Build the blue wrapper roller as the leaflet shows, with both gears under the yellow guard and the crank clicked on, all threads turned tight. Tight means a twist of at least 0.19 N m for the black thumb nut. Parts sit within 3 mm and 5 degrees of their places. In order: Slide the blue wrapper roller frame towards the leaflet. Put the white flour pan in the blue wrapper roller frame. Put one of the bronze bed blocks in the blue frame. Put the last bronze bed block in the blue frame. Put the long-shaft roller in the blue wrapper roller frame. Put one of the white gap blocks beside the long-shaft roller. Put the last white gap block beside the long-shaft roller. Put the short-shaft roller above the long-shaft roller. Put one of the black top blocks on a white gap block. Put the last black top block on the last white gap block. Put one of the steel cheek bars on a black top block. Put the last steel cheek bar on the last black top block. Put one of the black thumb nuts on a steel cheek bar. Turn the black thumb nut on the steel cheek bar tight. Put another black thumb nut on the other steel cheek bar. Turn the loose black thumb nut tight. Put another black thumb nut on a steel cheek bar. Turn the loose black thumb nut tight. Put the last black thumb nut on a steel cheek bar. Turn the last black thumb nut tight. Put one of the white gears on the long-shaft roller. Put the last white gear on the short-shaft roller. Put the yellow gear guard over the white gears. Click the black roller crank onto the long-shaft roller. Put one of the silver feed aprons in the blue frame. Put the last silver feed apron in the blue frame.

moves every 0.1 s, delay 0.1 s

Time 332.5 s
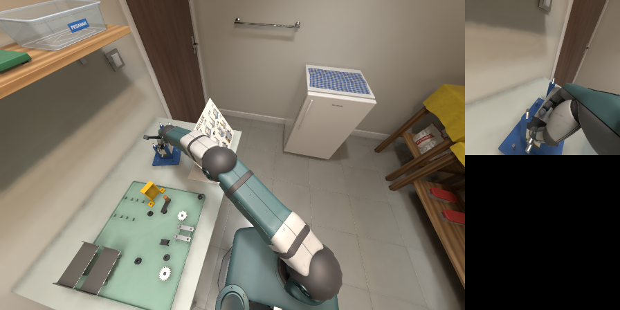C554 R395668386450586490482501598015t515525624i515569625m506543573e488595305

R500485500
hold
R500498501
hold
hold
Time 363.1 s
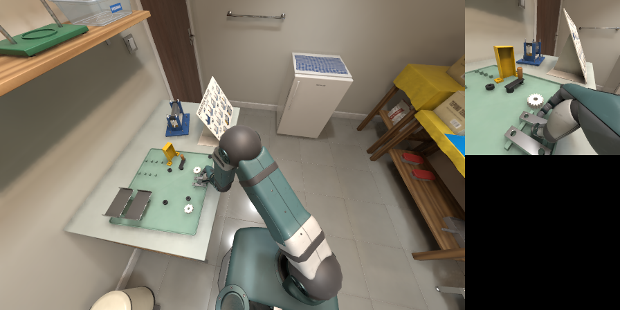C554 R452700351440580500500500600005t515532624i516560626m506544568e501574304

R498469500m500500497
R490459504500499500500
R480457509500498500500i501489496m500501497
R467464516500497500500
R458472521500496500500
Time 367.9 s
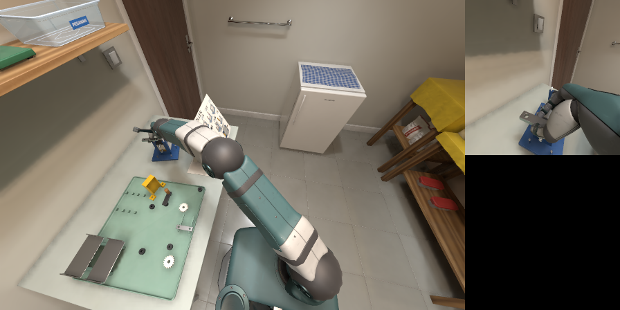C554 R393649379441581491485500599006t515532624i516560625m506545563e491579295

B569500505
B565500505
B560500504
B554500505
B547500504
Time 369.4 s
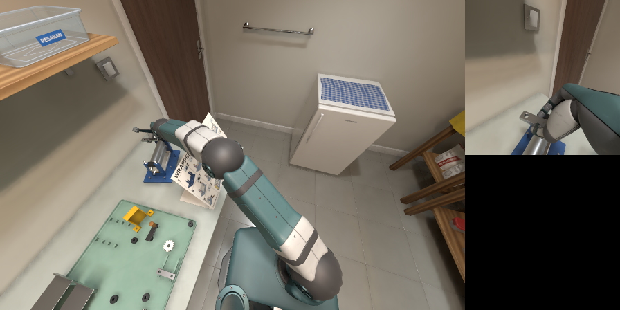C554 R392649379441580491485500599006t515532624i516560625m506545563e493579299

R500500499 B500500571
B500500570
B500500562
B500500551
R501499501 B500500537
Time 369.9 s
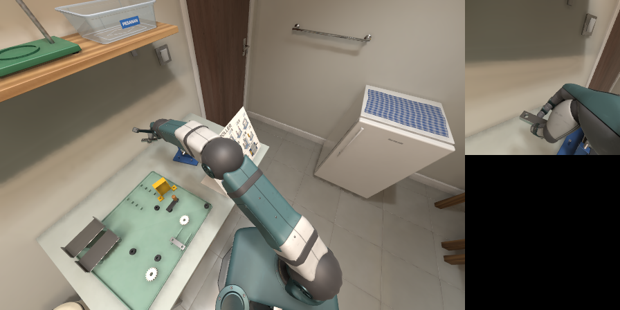C554 R392649378441581491485500599006t515532624i516560625m506545563e493579299

R501499501 B500500520
R502499501
R502499501
hold
hold
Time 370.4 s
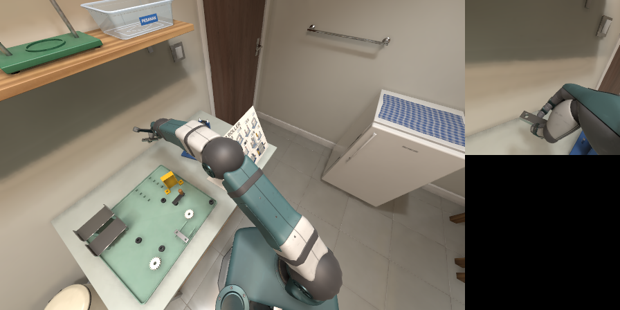C554 R393649379441581491485500599006t515532624i516560625m506545563e491579298

R502500502
R512502511500502500500
R524504522501504501500
R533505531501506501500
R537506536501507501500
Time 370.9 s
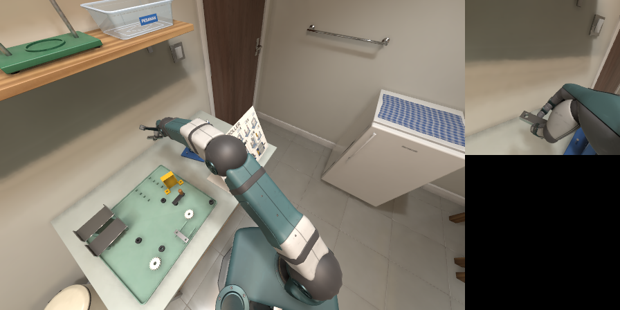C554 R399650385441580495489499599006t515532624i516560625m506545563e493579300

R539507538501508500500
R540508539501508500500
R540507538501508500500
R540507538501508501500
R539507538501507501500
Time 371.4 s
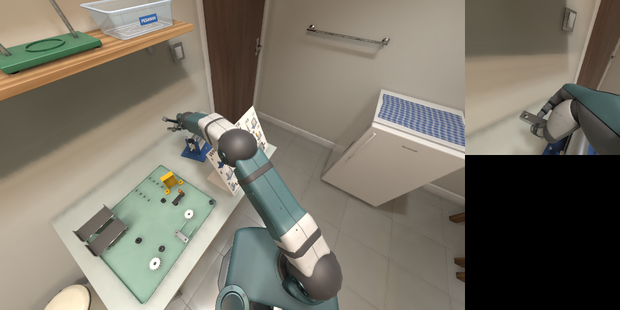C554 R418654405440580504502497600006t515532624i516560625m506545563e500581308

R540508539501507500500
R541507539502507500500
R541507539502507501500
R541506539501507501500
R539507537501507500500
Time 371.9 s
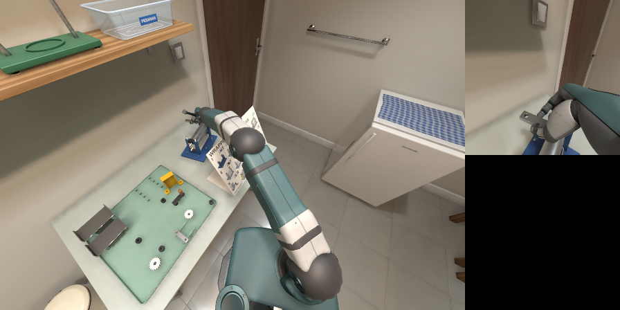C554 R439658425440579513516495599006t515532624i516560625m506545563e507588316

R533508531501506500500
R525508523501504500500
R514505512501502500500
hold
hold
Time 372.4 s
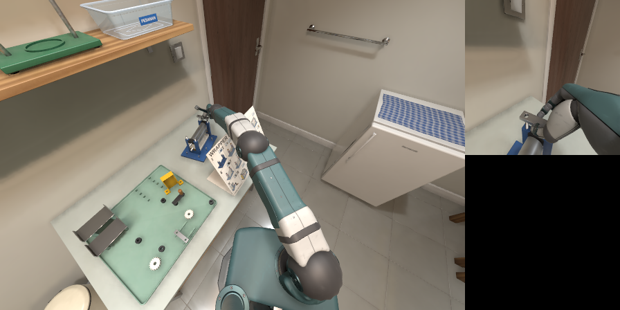C554 R451661437442579518523494597006t515532624i516560625m506545563e512597322

R501499500
hold
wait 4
R499500500
hold
hold
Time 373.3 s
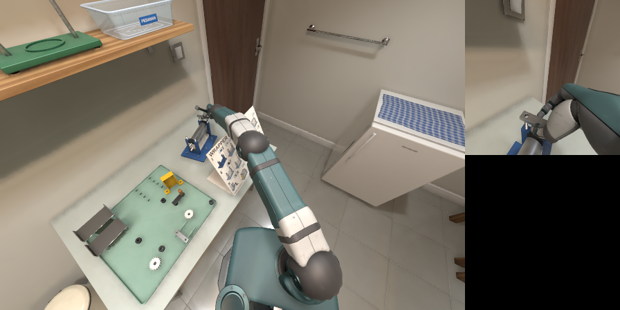C554 R451661438442579519523494597006t515532624i516560625m506545563e512597322

hold
R500502500500501501500
R500506500
R500507500
R500505500
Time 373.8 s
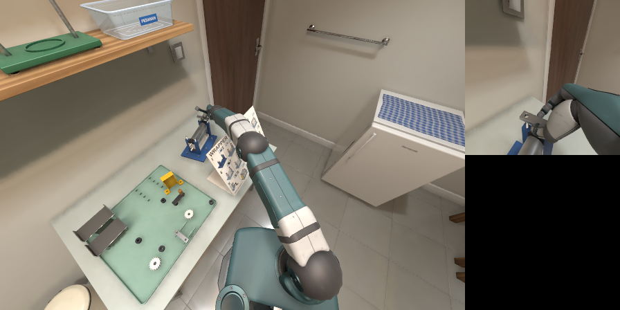C554 R451663438441579519523494597006t515532624i516560625m506545563e512598322

hold
hold
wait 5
R500501499
R500503499
R500504500
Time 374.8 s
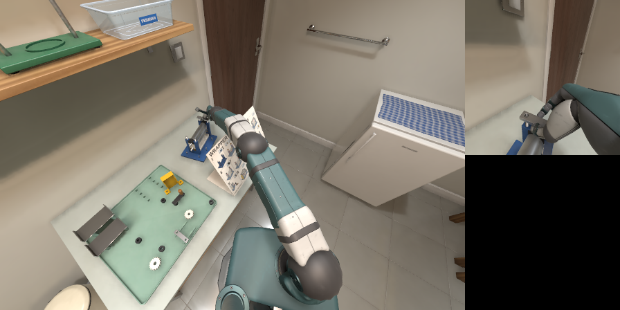C554 R451664438441578519523494597006t515532624i516560625m506545563e512599323

R500505500499500500500
R500505500
R499504499
R499504499
R500504499
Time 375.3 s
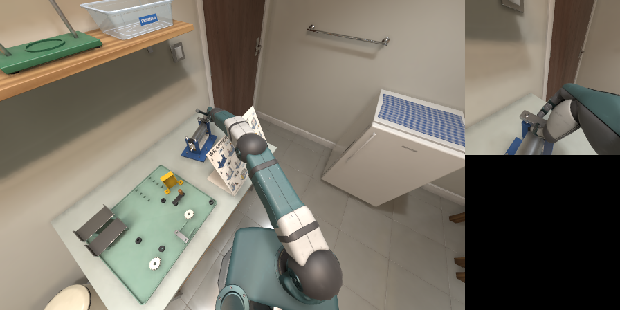C554 R450667437441579518524495597006t516532624i516560625m506545563e512601323

R500504499
hold
hold
hold
hold
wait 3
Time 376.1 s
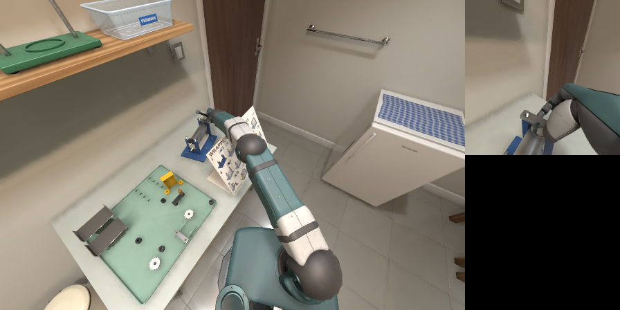C554 R450668437441579518524495597005t516532624i515560625m506545563e512601323

Rt500505499i501495499
Rt500499500i500499500
Rt500498500i500502500
Rt500496500i500504500
R501500500t500495500i500504499
Rt500497500i500504500m500500501
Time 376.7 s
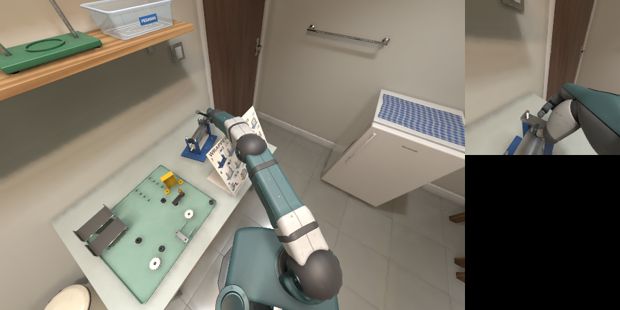C554 R450668437441579518524495597010t515529624i515564626m506545563e512601323

Rm500499505
hold
Rm500499504
Rm500500502
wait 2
R502484497t500497501i500503500m500500502
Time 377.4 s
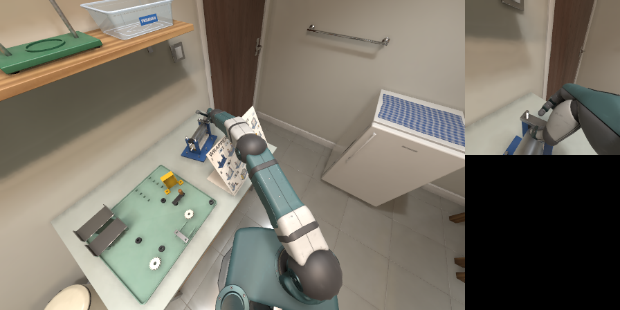C554 R451668437441579518524495597013t516527624i515567626m506544568e512601323

R504468492t499496501m500499503
R508455483m500499504
R512453476t500499500
R513451473m500500502
R512451472m500501502
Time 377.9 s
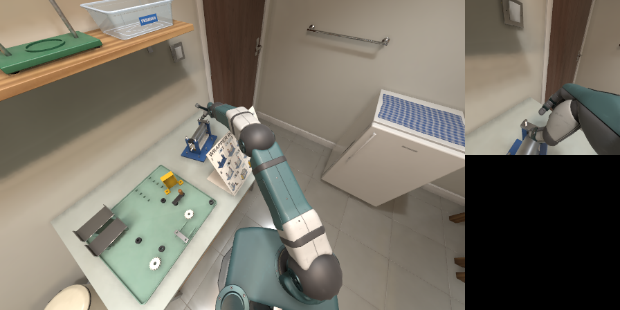C554 R454652431441578519524495597018t515524625i516570626m506543572e514583317

R512451472
R512452473
R511458476
R509466481499500500500
R505481489
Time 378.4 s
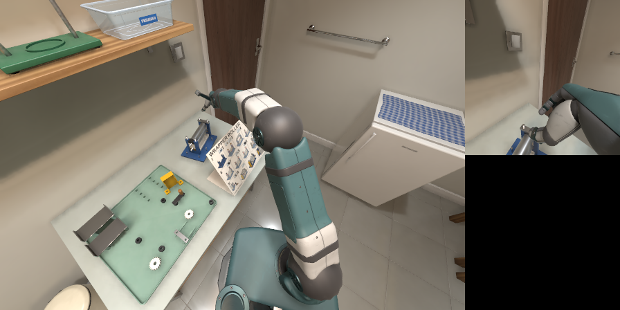C554 R460628418441578519524494597018t515524625i516570626m507544574e521561303

R502493496
hold
hold
hold
B500500492
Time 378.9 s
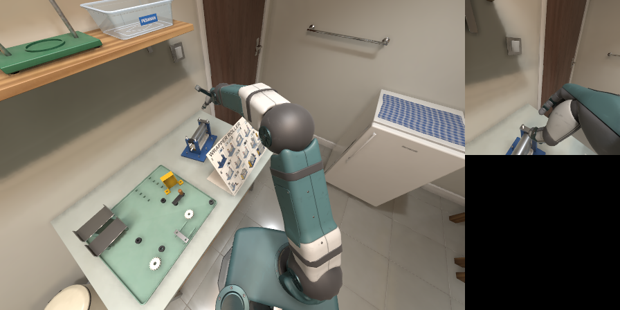C554 R462623415441579519524495597018t515524625i516570626m507544574e522557300

B500500477
R502500501500500500500 B500500459
B500500445
B500500436
R501500500 B500500430
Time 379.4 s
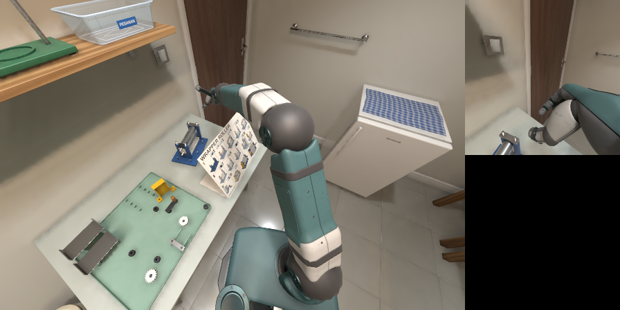C554 R462623415441579519524495597018t515524625i516570626m507544574e523557300

B500500428
B500500431
B500500440
B500500452
R499499499 B500500467
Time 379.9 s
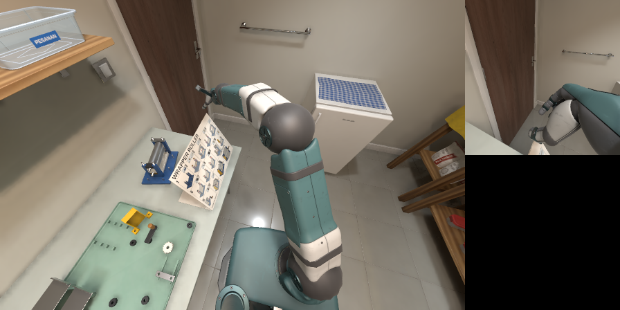C554 R462623415441579519524495597018t515524625i516570626m507544574e522557300

B500500484
R498500499 B497500497
B489500501
B479500501
B470500501
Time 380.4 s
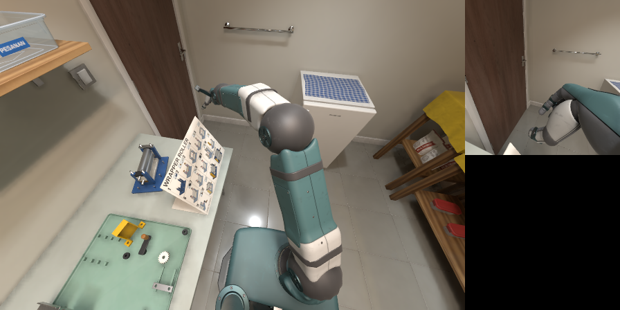C554 R461624415441579518524495597018t515524625i516570626m507544574e522557299

B461500501
B453500501
B446500500
B440500500
B435500500
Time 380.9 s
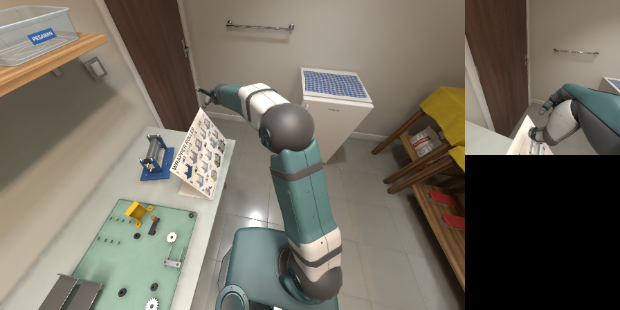C554 R462623415441579519524495597018t515524625i516570626m507544574e522557300

B431500500
B429500501
B427500501
B427500501
B429500500
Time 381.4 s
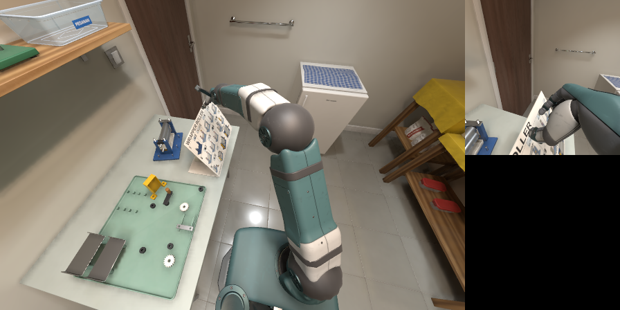C554 R462623415441579519524495597018t515524625i516570626m507544574e522557300

B432500500
B436500500
B441500500
B448500500
B455500500
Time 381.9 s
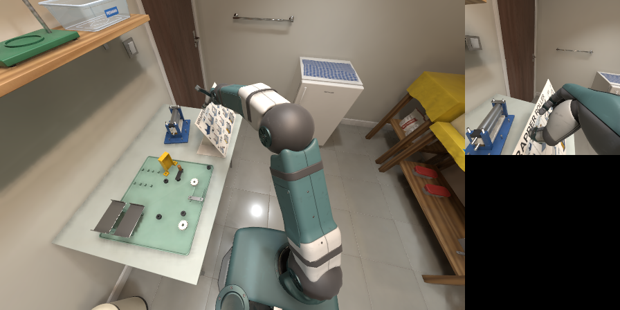C554 R462623415441579519524495597018t515524625i516570626m507544574e523557300

B463500501
B471500501
B480500500
B490500500
hold
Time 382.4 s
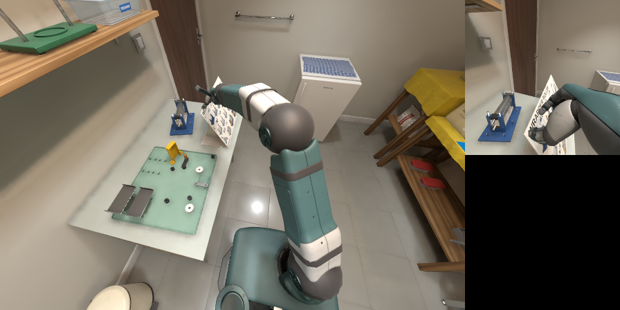C554 R462623415441579519524495597018t515524625i516570626m507544574e523557301

hold
hold
hold
R499512487500499500500
R498525475499498500500
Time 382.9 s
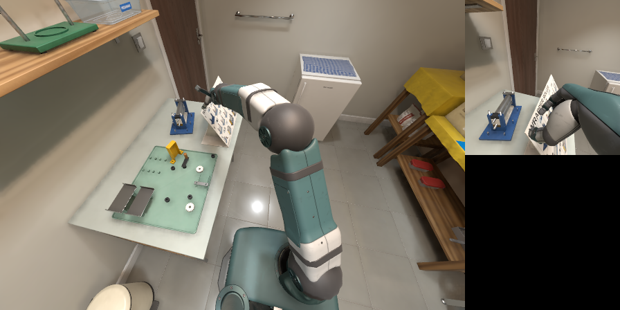C554 R462623415441579519524495597018t515524625i516570626m507544574e522557300

R496534465499497499500
R495538461499496499500
R495540459499496499500
R495540459499496500500
R494540459499496500500
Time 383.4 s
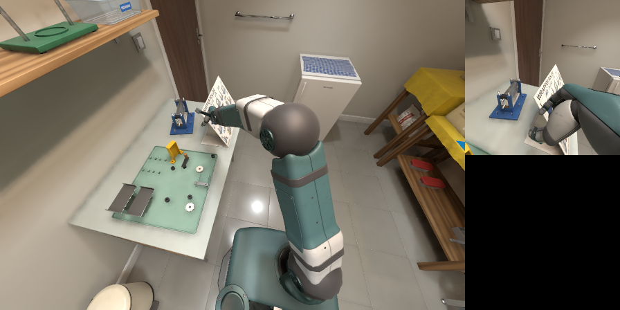C554 R460640398441579515519496598018t515524625i516570626m507544574e522554295

R494540458498496499500
R494540458498495499500
R494540458499495499500
R494541459499495499500
R494541459499495499500
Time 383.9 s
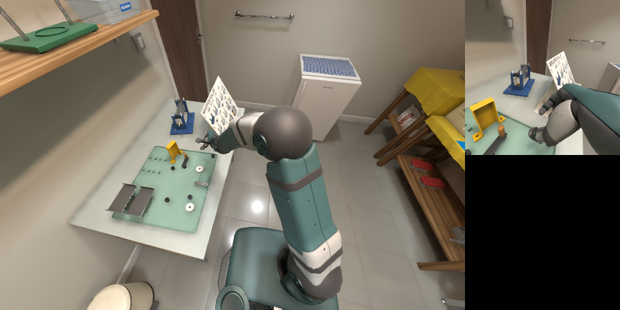C554 R458661376441580509511497599018t515524625i516570626m507544574e518555294

R494540459499495499500
R494540458499495499500
R494540458499494499500
R494539459499494499500
R494535464499495500500
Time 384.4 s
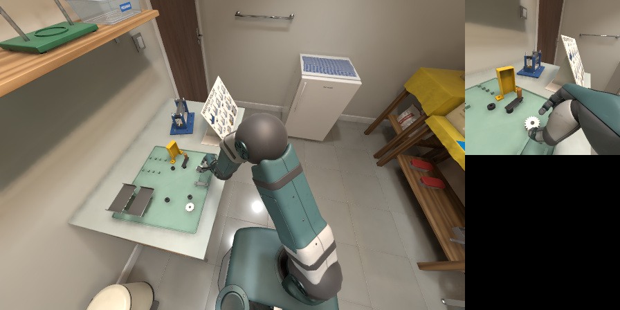C554 R455682355442581502501499600018t515524625i516570626m507544574e509561297

R495528471499496500500
R497516482
hold
hold
hold
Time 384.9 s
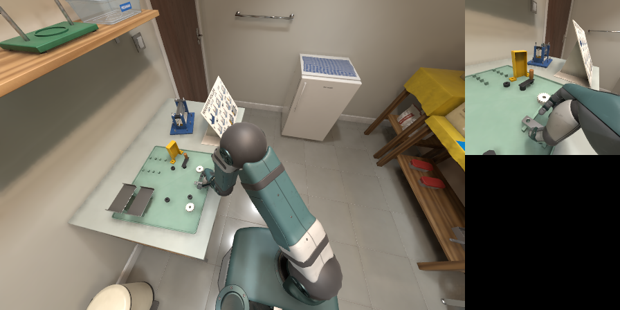C554 R454694343442581498495500600018t515524625i516570626m507544574e503568299

hold
hold
R500500500
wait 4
R501500500
hold
hold
hold
R502511499500501501500
R503520499500502503500
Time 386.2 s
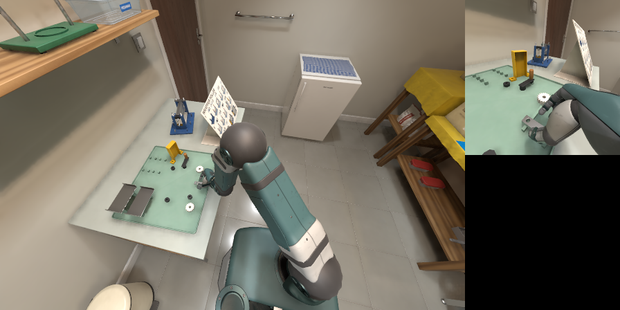C554 R454694343442581498495500600018t515524625i516570626m507544574e502568299

R502517499
R501506500500501501500
hold
hold
Rt500506500i500494500
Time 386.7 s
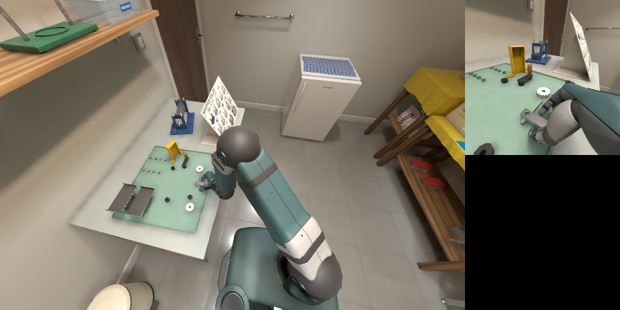C554 R455700342440580499498500600018t515524625i516570626m507544574e500573302

hold
Ri500493500
Rt500505500i500493500
Rt500504500i500493500
Rt500505500i501493500
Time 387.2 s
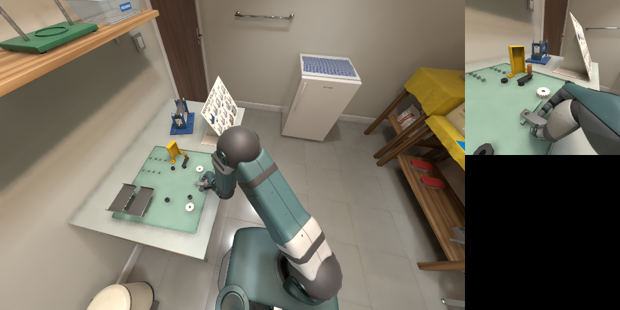C554 R455700342440580499498500600008t515530625i516563626m507544574e500573302

Rt500503499i501495498
Rt500507498i501492497m500500498
Rt501511496i502489495m500500497
Rt501512496
Rt501512496i502488496m500500497
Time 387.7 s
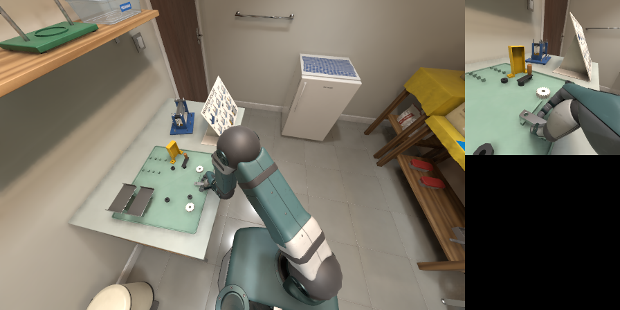C554 R455700342440580499498500600006t515531625i516560626m507544572e500573302

Rm500500497
Ri501488497m500500497
hold
Rt502511497m500500497
R499497500
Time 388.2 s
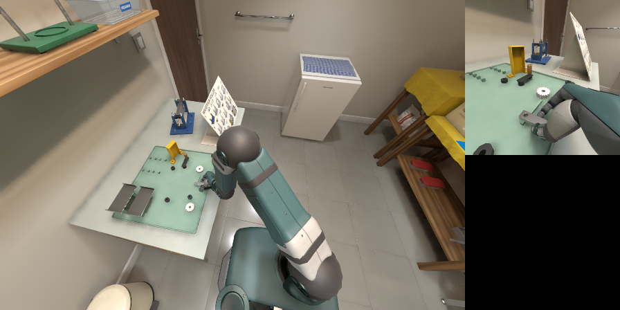C554 R455700342440580499498500600005t515532624i515560626m507544568e500573302

R498485501
R494472502500499500500m500500497
R479467507500497500500
R463470512500496500500
R454473516499495500500m500501498
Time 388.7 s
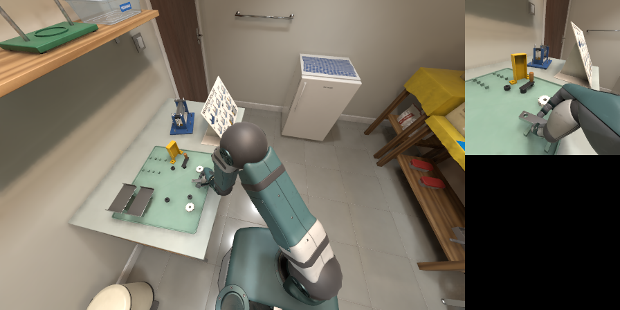C554 R451690344440580498496500600005t515532624i515560626m507544564e502566297

R453474516499495500500
R454473515500496500500
R454474515500496500500
R454474516499496500500
R454474516499497500500
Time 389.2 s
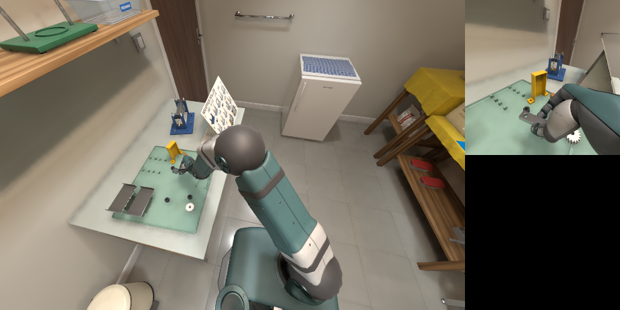C554 R427677352441580492488501599005t515532624i515560626m507545562e500564292

R454474516500497500500
R454474515500497500500
R454474515500497500500
R455474515500497500500
R460478514
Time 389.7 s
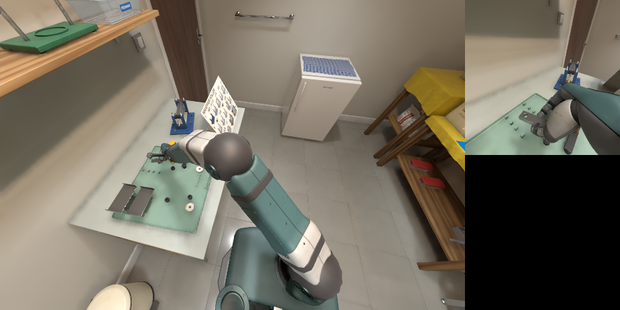C554 R402664359442581488482502598005t515532624i515560626m507545562e494569292

R469482511500499501500
R483489506
R494496502
hold
hold
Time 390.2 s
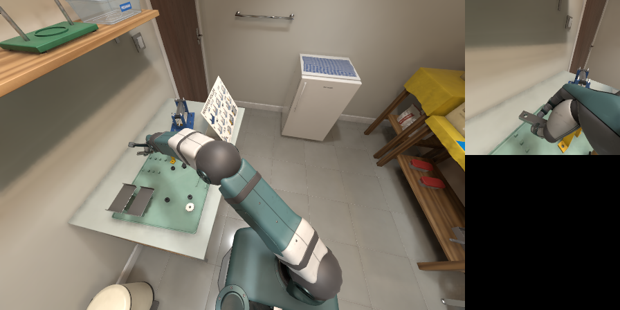C554 R389656364442580486480503598005t515532624i515560626m507545562e489576293

hold
hold
hold
B502500500
B510500500
B521500500
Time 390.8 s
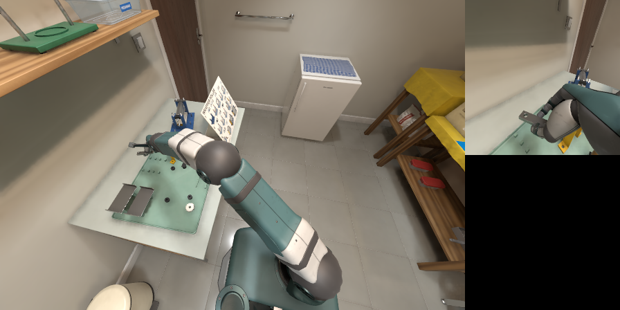C554 R389656364442580486480502598005t515532624i515560626m507545562e489576294

R501500502 B532500501
B541500501
B550500501
B558500501
B565500502
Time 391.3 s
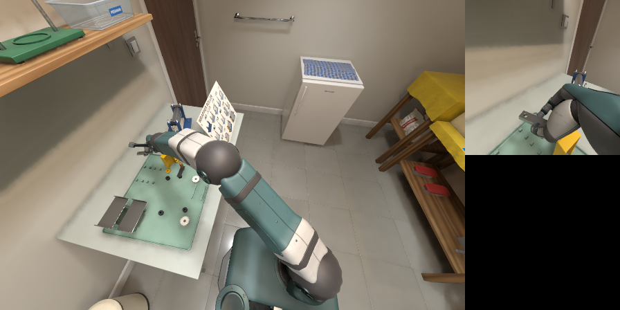C554 R389656364442580486480502598005t515532624i515560626m507545562e489576291

B568500502
B570500502
B570500502
B569500502
B565500501
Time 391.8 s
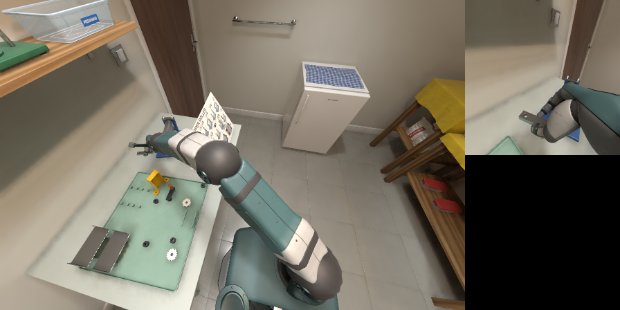C554 R389656364442580486480503598005t515532624i515560626m507545562e489576290

B560500501
B552500501
B544500501
B534500501
B524500501
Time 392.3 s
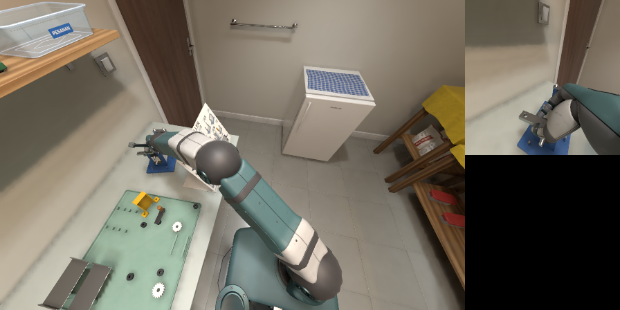C554 R389656364442580486480503598005t515532624i515560626m507545562e489576291

B512500500
hold
hold
hold
hold
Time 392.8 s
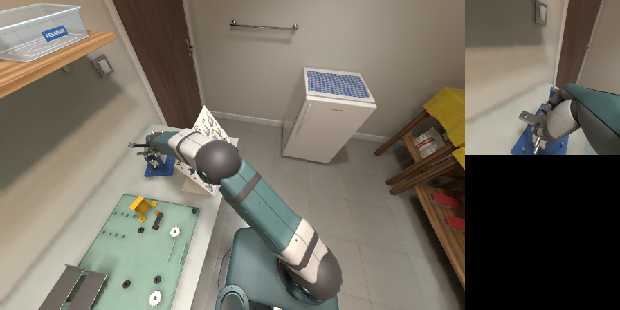C554 R389656364442580486480502598005t515532624i515560626m507545562e489576294

R502509508500502501500
R503517514499504503500
R502515513
R501505506
hold
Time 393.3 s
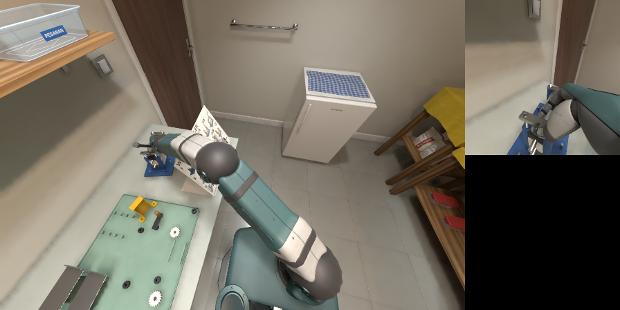C554 R389661368439579487484503599005t515532624i515560626m507545562e489580295

hold
R501500501500500500500
hold
Rt503510498
hold
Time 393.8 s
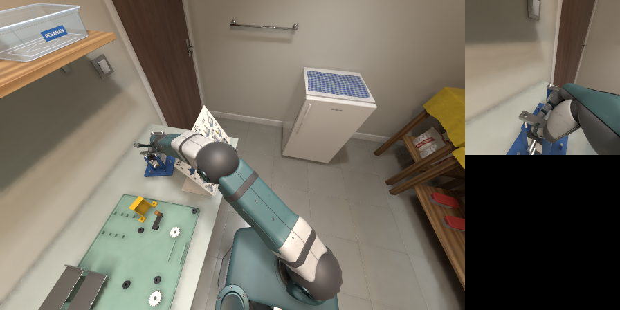C554 R390661368439579488484503599005t515532624i515560626m507545562e488580296

hold
R501485500t502512497
R501473500
R501477500
hold
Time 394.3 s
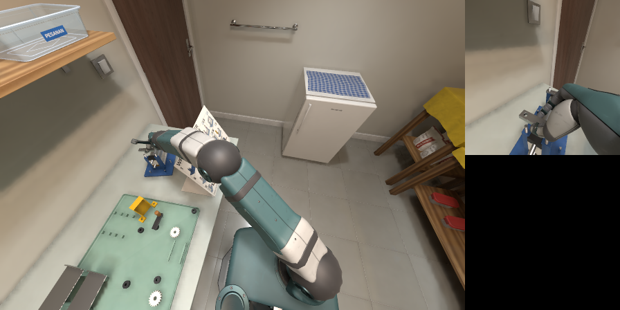C554 R390655368439579488484503599006t516532625i515560626m507545562e490577295

hold
R500500500
B499500500
B491500496
Rt501511497i502488496 B477500490
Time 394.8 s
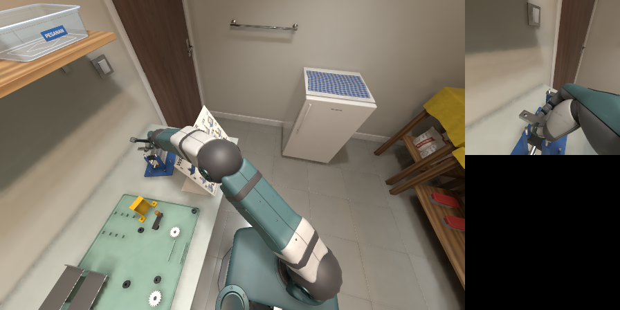C554 R390654368439579488484503599006t516532625i515560626m507545562e490577295

B466500484
B466500484
B477500489
B492500499
B500500514
